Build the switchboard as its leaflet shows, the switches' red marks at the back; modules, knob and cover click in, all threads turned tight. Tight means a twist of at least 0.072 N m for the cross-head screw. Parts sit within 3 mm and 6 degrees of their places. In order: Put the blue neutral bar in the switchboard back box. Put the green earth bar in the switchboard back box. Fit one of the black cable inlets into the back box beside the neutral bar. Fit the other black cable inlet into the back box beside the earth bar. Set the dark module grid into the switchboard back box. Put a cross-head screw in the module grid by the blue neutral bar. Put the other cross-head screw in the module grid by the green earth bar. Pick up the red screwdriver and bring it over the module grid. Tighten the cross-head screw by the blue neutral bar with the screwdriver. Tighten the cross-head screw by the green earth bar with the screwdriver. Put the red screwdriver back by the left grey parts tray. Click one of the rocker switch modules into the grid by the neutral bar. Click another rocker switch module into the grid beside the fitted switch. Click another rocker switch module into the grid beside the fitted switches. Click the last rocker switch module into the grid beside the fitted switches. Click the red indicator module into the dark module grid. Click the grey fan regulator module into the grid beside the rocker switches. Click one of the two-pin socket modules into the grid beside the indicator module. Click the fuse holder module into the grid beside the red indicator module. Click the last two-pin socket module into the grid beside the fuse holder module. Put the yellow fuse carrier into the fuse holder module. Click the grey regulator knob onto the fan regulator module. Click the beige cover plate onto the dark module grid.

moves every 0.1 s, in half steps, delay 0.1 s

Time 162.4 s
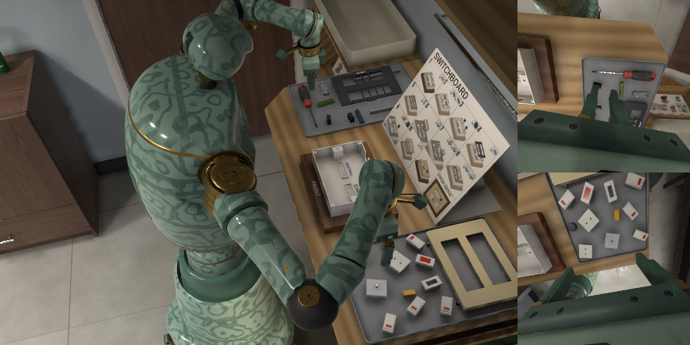C548 R539767427500600500521500402110e500725367 L515777581499600500509500600021e460728627

L572546501500578500500
L574546501500578500500
L574546501501578497500
L574548501501580497500
L572546501501578497500
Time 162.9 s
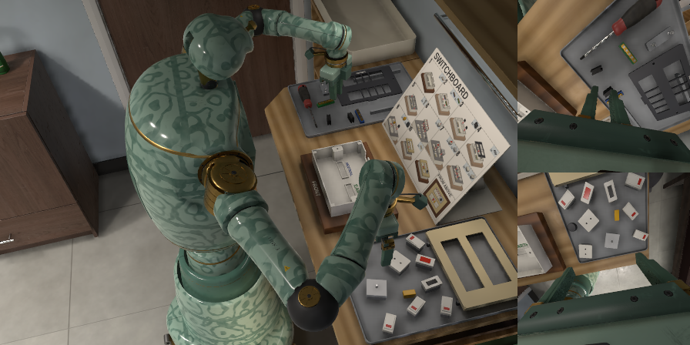C548 R539767427500600500521500402110e500725367 L534789581499600500572501569021e474739619

L571544502499574498500
L566540502499568498500
L548530501501552497500
L530518500501534497500
L515508500501518497500
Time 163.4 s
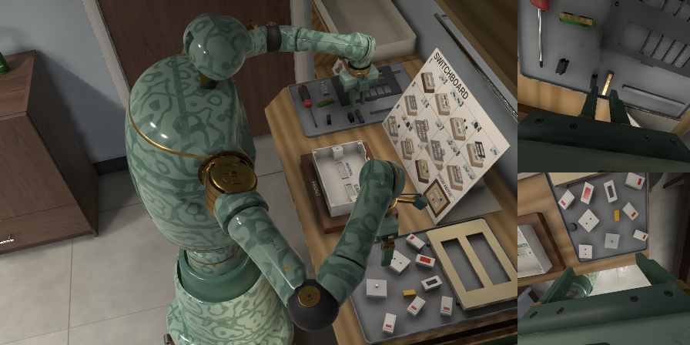C548 R539767427500600500521500402110e500725367 L549799581499600499597501523021e483747610

hold
hold
hold
L500512500
L500526500
